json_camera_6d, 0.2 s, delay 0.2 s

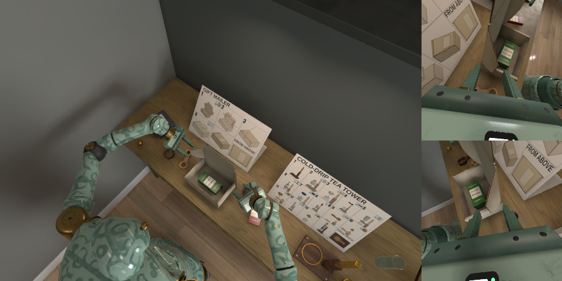R 133 224 1132, -41 -21 89, 80 -54 24, 48. L -107 47 1227, 67 59 45, -44 80 -40, 48. Base. Camera 1280, -3 -45 -89
{"right": {"position": [0.133, 0.224, 1.132], "rotation": [-0.432, -0.815, -0.387, 0.805, -0.542, 0.243], "gripper": 0.048}, "left": {"position": [-0.107, 0.047, 1.227], "rotation": [0.601, -0.068, -0.796, -0.440, 0.804, -0.400], "gripper": 0.048}, "base": [0.000, 0.000, 0.000]}

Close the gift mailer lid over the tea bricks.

{"right": {"position": [0.167, 0.212, 1.141], "rotation": [-0.460, -0.694, -0.554, 0.650, -0.689, 0.322], "gripper": 0.045}, "left": {"position": [-0.097, 0.017, 1.247], "rotation": [0.423, -0.049, -0.905, -0.629, 0.703, -0.332], "gripper": 0.045}, "base": [0.000, 0.000, 0.000]}
